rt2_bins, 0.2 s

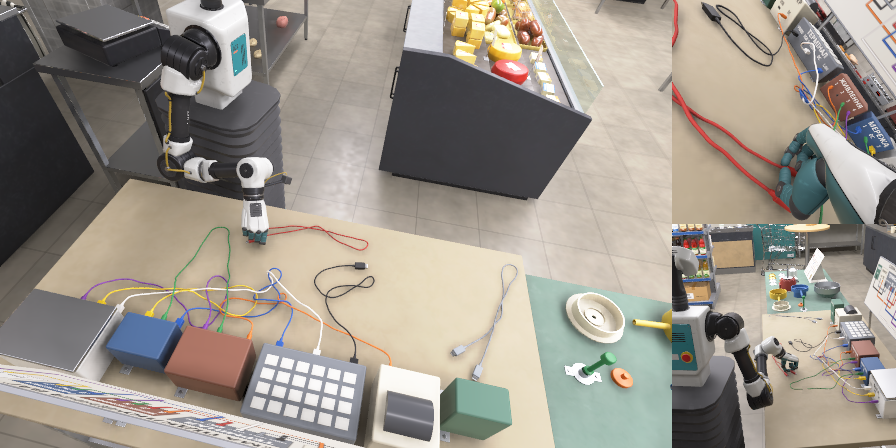R 331 -387 0, -10 -7 -99, 59 -81 0, 0, tips 16 38 105, 19 54 109, 7 44 65, -10 42 58, -22 41 52. Base. Camera 760 -985 910, -19 63 -75, 93 37 7

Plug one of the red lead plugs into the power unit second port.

0 128 128 128 128 128 128 255 127 125 128 127 132 129 128 128 129 128 128 128 128 128 128 128 128 128
